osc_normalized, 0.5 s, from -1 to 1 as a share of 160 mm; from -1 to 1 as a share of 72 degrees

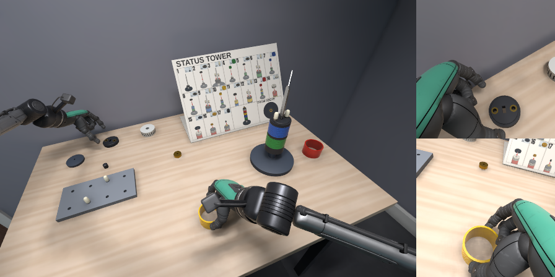R 401 107 798, -17 37 -91, 90 43 1, 34, tips 15 12 124, 15 80 125, 6 44 68, -9 40 60, -21 40 54. L 593 590 816, 17 -35 -92, -90 -43 -1, 48, tips 15 -4 125, 15 -90 126, 7 -43 74, -10 -40 66, -21 -39 59. Base. Head 16 31. Camera 164 25 1257, 72 24 -65, 27 -96 -5

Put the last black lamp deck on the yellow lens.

[0.023, -0.241, 0.459, 0.000, 0.000, 0.000, 0.59, 0.000, 0.000, 0.000, 0.003, -0.007, 0.004, 0.000, 0.007, -0.021, -0.006, 0.006, -0.003, -0.004, 0.008, -0.013, 0.000, 0.000, 0.000, 0.000, 0.000, 0.000, 0.00, 0.000, 0.000, 0.000, 0.000, 0.000, 0.000, 0.000, 0.000, 0.000, 0.000, 0.000, 0.000, 0.000, 0.000, 0.000, 0.000, 0.000, 0.000, 0.000, 0.000]
